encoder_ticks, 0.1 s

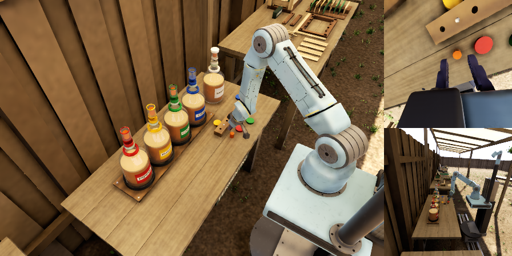R joints 25 58 5 123 11 -23 -7, 499 -157 84, 33 -9 -94, -26 -97 0, 35. Torso joints 592. Base. Camera 146 667 1050, 39 -55 -74, -83 -56 -3
2332,2704,2110,3443,2174,1786,1965,35,592,0,0,2048

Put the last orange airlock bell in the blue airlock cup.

2346,2736,2115,3433,2184,1759,1957,35,592,0,0,2048
